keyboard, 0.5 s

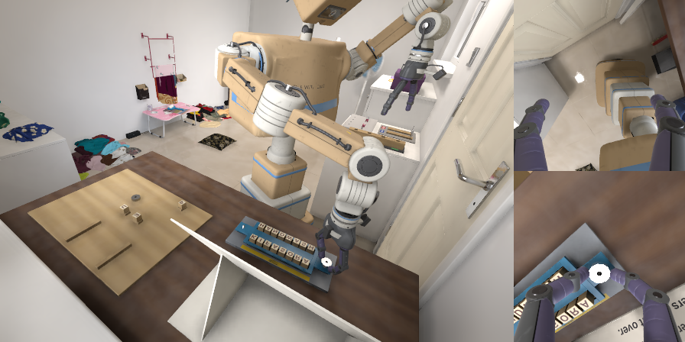R 233 508 391, 0 100 0, 36 0 -93, 25, tips 0 -21 146, 0 21 146. L 492 203 776, 0 100 0, -84 0 -54, 126, tips 0 75 146, 0 -74 147. Base. Camera 1292, 5 54 84, 100 -10 0

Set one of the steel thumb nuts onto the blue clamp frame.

R> r2 q45 z3 thumb 0 -1 0 index 0 1 0
